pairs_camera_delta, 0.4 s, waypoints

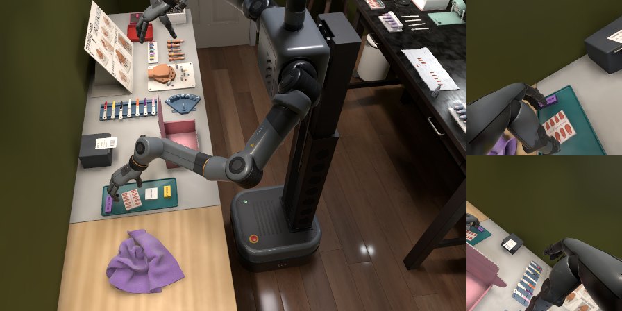R -274 -431 1406, -1 65 76, -99 12 -12, 96, tips 17 -13 122, 29 106 123, 6 107 125, -18 107 121. L -385 120 1408, -1 65 76, 92 -29 27, 70, tips 17 -3 124, 27 -89 125, 6 -90 125, -16 -90 121. Base. Camera 1218, 1 -65 -76

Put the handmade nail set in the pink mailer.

R: position x=+0 y=+0 z=+0 | L: position x=+2 y=+39 z=+37 rotation rx=+0.0 ry=-0.3 rz=-0.4 grip=+1 thumb thumb_x=+0 thumb_y=+0 thumb_z=+0 index index_x=+0 index_y=+0 index_z=+0 middle middle_x=+0 middle_y=+0 middle_z=+0 ring ring_x=+0 ring_y=+0 ring_z=+0 | base forward=+0 left=+0 turn_left=+0.0
